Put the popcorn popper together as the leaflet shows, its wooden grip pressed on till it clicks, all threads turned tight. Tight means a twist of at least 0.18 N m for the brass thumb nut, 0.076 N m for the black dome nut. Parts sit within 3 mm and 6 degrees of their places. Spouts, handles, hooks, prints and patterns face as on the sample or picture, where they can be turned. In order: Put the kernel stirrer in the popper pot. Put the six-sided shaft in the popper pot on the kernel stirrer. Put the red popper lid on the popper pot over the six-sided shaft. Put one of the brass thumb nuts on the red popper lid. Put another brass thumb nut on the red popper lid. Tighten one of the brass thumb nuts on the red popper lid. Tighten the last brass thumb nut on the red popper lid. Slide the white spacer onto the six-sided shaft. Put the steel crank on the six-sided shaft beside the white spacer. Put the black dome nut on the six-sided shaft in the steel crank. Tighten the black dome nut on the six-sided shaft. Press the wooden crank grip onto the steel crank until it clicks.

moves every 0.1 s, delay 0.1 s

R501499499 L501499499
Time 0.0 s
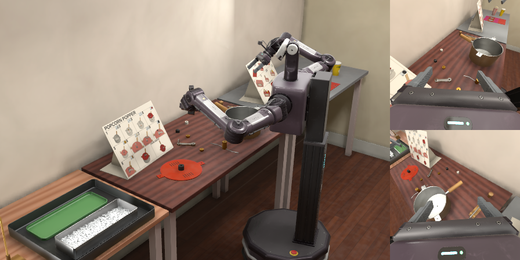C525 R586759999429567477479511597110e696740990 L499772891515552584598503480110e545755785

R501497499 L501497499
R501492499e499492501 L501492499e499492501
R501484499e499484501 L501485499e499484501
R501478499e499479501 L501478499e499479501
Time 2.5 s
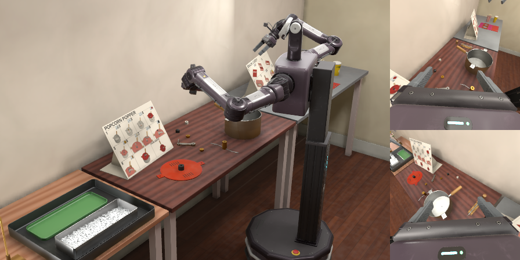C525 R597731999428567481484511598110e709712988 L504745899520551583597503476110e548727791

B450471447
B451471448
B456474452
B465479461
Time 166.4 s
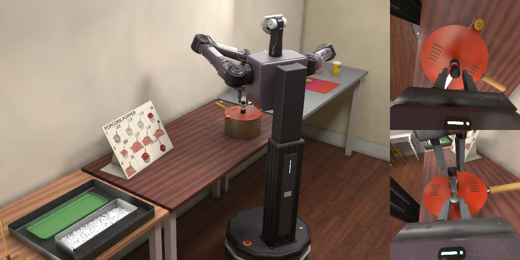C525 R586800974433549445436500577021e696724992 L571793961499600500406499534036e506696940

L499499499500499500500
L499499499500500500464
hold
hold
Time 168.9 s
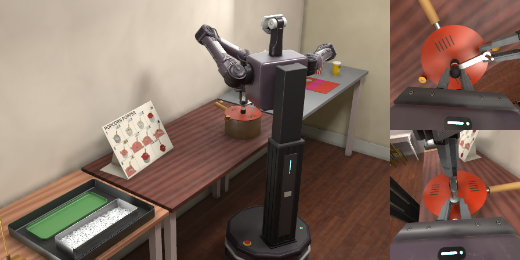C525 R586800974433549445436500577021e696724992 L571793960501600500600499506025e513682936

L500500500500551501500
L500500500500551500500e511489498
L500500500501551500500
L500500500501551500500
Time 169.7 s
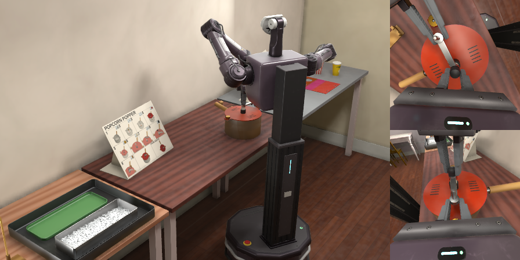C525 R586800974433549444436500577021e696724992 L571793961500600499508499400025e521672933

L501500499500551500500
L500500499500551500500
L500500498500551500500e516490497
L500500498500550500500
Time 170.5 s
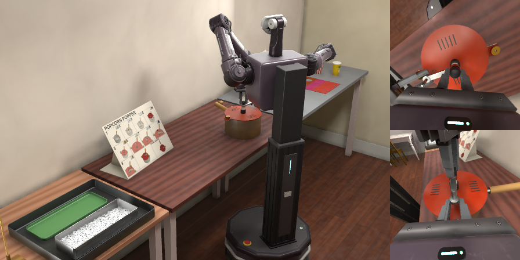C525 R586800974433549444436500577021e696724992 L571793961500600500403500476025e531665930

L499500498
L499500498500500500511
hold
hold
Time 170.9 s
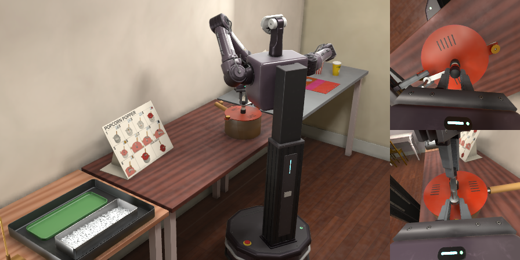C525 R586800974433549444436500577021e696724992 L571793961500600500403500477025e531665929

hold
hold
hold
L499499499500496500500
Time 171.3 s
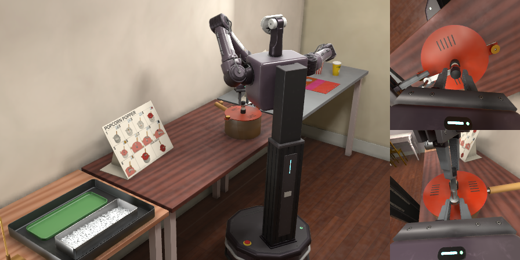C525 R586800974433549444436500577021e696724992 L571793961500600500403500477036e531665930

L499499499500477500500
L500499499500457500500
L500500499500448500500e489509505
L499500498500447500500
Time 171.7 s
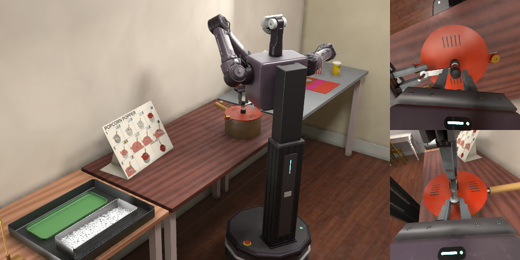C525 R586800974433549445436500577021e696724992 L571793961500600499416499446036e529667931

L500499498500447500500
L500499498500446500500
L499500499500446500500e490510505
L500500499501447500500
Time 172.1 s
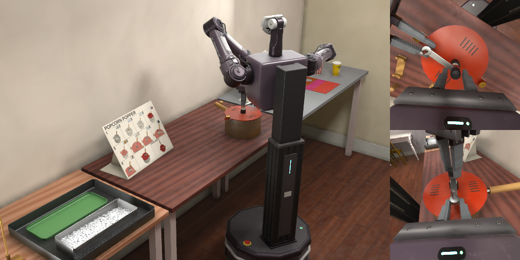C525 R586800974433549445436500577021e696724992 L571793961500600499482499402036e523671932

L500500499501447501500
L500499499500446500500
L499499499500446500500e490510503
L499500498500447500500
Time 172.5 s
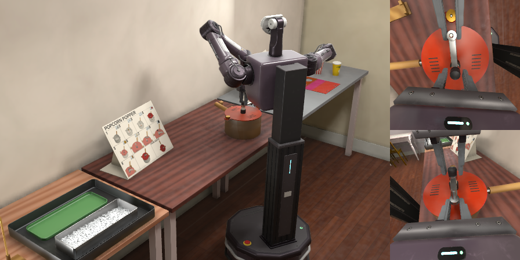C525 R586800974433549445436500577021e696724992 L571793961500600499559499420036e518676934

L500500498500447500500
L500500499500447500500e493510504
L500499499501447501500
L500499499500446501500
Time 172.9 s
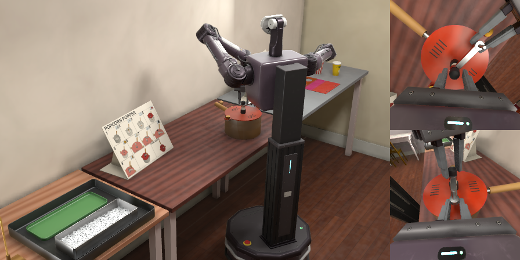C525 R586800974433549445436500577021e696724992 L571793961501600499599499488036e514680936

L500500498500446500500e493511503
L499500499500447500500
L499499498500447500500
L499499498501446500500e495510503
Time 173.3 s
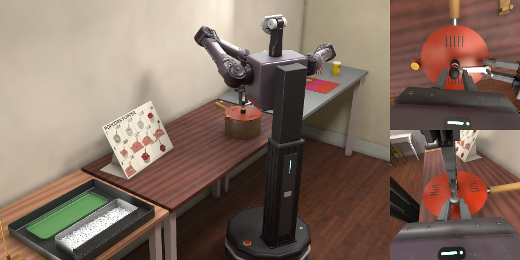C525 R586800974433549444436500577021e696724992 L571793961500600500583500556036e511685937

L500500499501447501500
L500500499500447500500
L499500499500446500500e495510502
L499500498500446500500
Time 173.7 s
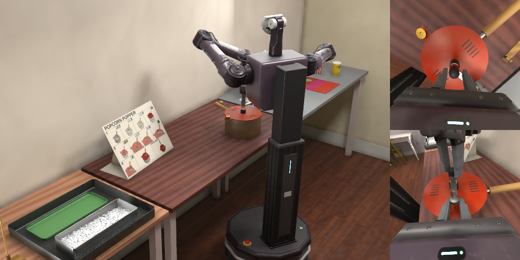C525 R586800974433549445436500577021e696724992 L571793961500600500506500600036e509690938

L500499498500447500500
L499499498500447500500e497509502
L500500499500447500500
L500500499500450500500
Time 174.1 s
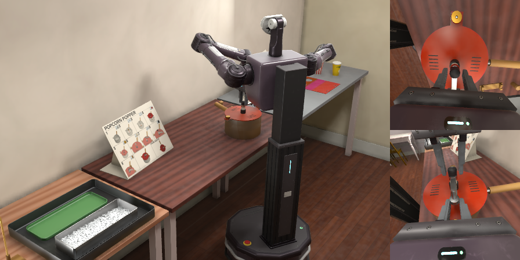C525 R586800974433549444436500577021e696724992 L571793961499600500431500572036e507694939

L499500498500469500500
L499499499500489500500
hold
L500500498501500500464
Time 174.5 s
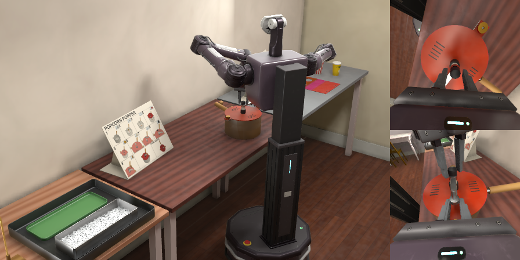C525 R586800974433549444436500577021e696724992 L571793961499600499405500532036e506697940

L500500498
hold
hold
hold
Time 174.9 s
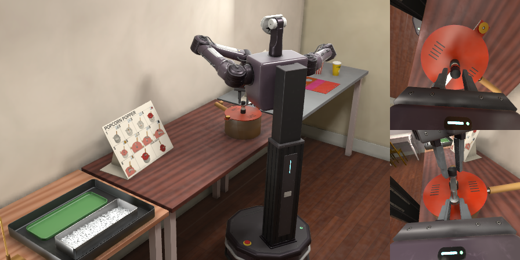C525 R586800974433549445436500577021e696724992 L571793961499600500405499532036e506697940

hold
L500499499500504500500e502496500
L500499499500522500500e503493499
L500499499500540500500
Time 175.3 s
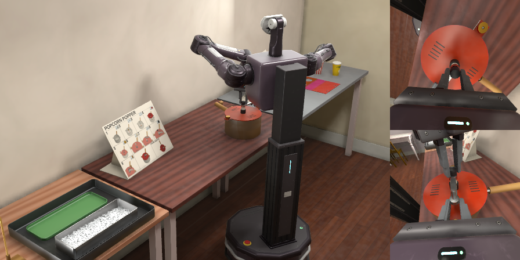C525 R586800974433549444436500577021e696724992 L571793961499600500406499534024e506696940

L500499499500549500500
L499499498500550500500e504491498
L499500498500550500500
L499500498500551500500e505490498
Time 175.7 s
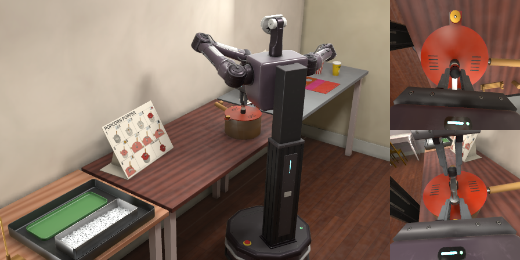C525 R586800974433549445436500577021e696724992 L571793961500600500448500586024e507693939

L499499499500551500500
L499499499499551501500
L499499499500551501500e507490499
L500499499500550500500
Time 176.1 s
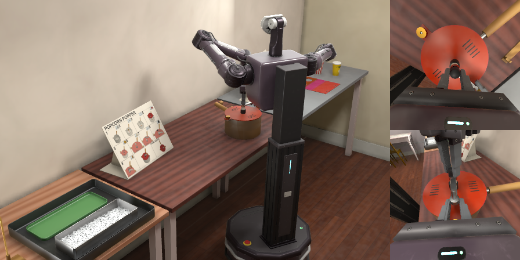C525 R586800974433549445437500577021e696724992 L571793961500600500524500597025e509689938

L499499499500550501500
L499499499500551501500e508490498
L499499499500551501500
L499499499500550501500e510489499
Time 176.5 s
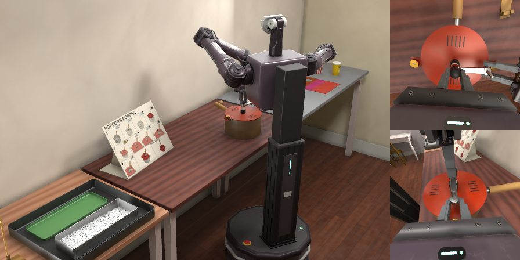C525 R586800974433549445437500577021e697724992 L571793961501600500585499553024e511685936

L499499499500550501500
L499500499500551501500
L500500499500551501500e512489499
L500499500500550501500
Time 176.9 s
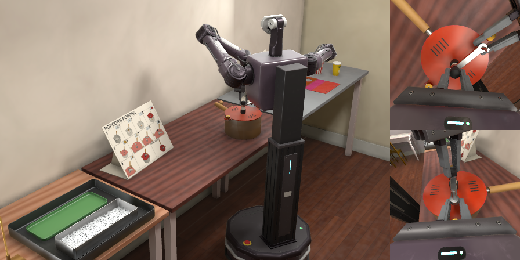C525 R586800974433549445436500577021e696724992 L571793960501600500598499479024e514680935

L500499500500551501500
L500499500500551500500e512490498
L500499500501551500500
L500499499501551500500
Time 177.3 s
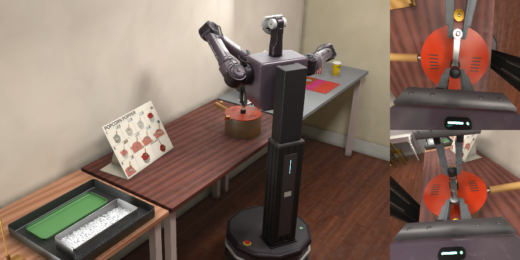C525 R586800974433549444436500577021e697724992 L571793961500600499555499417024e518676934

L500499499500550500500
L500499499500550500500e514490498
L500499499500551500500
L501499499500551500500
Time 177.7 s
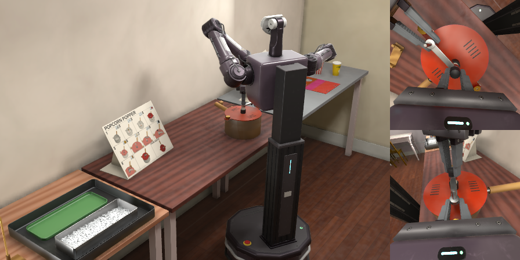C525 R586800974433549444436500577021e696724992 L571793961500600499482499402024e523671932

L500500499500551500500
L500500499500551500500e516490497
L500499499500550500500
L500499498500547500500
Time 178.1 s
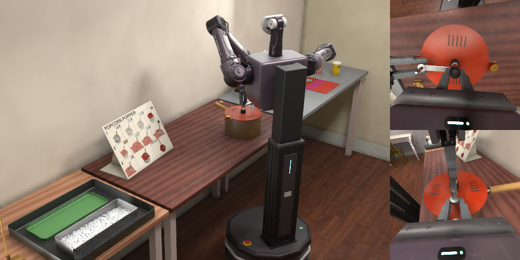C525 R586800974433549444436500577021e696724992 L571793961500600499418500443024e528667931

L500499498500529500500
L500499498500510500500
hold
hold
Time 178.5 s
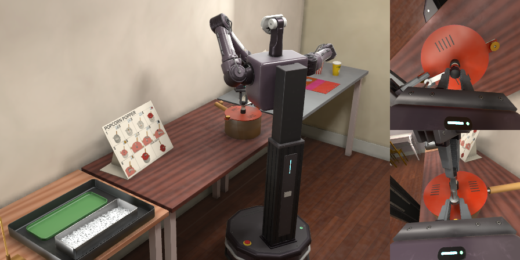C525 R586800974433549444436500577021e696724992 L571793961500600500401500485024e532665930

L500499499500500500511
hold
hold
hold
L499500498
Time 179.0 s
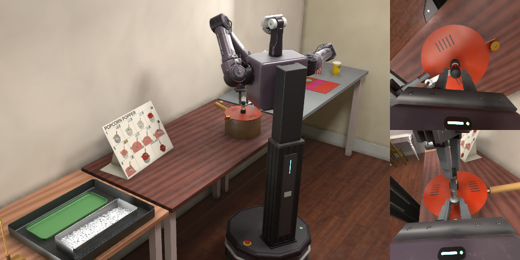C525 R586800974433549444436500577021e696724992 L571793961500600500401500485035e532665930

hold
L499500498500488501500
L499499499500468500500
L499499499500454500500e489508504
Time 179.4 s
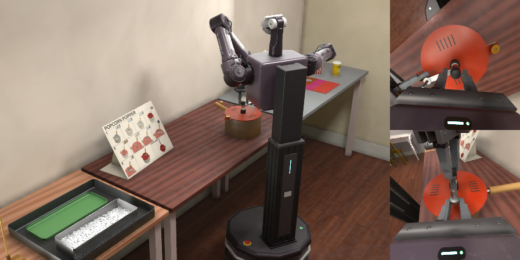C525 R586800974433549445436500577021e696724992 L571793961499600500403499478035e532665930

L499500499500450500500
L500500498500449500500
L500499498500449500500
L500499499501450500500e490509504
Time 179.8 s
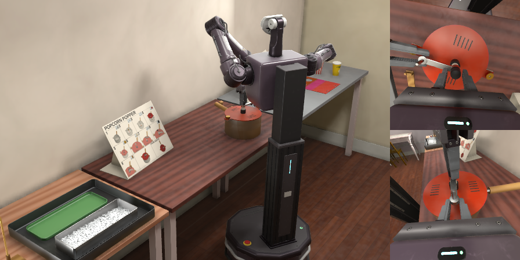C525 R586800974433549444436500577021e696724992 L571793961500600499451499413035e526669932

L500500499501450500500
L500500498500450500500
L499500498500449500500e491510505
L499499499500449500500
